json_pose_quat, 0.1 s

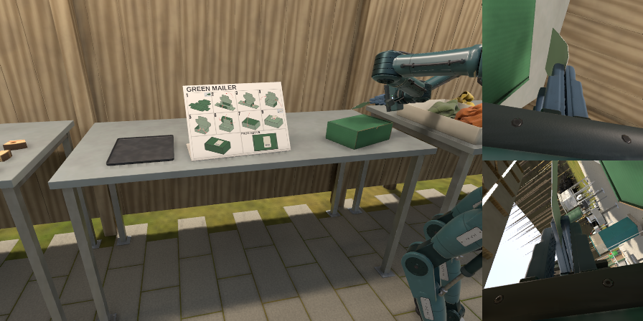R 509 -113 188, 34 94 -5, -33 7 -94, 18. L 517 -81 189, 92 -19 -35, 34 -8 94, 0. Base. Camera -29 1203 475, 67 -61 -42, -67 -74 1
{"right": {"position": [0.509, -0.113, 0.188], "rotation": [0.688, -0.683, 0.244, -0.002], "gripper": 0.018}, "left": {"position": [0.517, -0.081, 0.189], "rotation": [0.442, 0.639, 0.515, 0.362], "gripper": 0.000}, "base": [0.000, 0.000, 0.000]}

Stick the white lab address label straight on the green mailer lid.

{"right": {"position": [0.508, -0.117, 0.188]}, "left": {"position": [0.518, -0.080, 0.189]}}
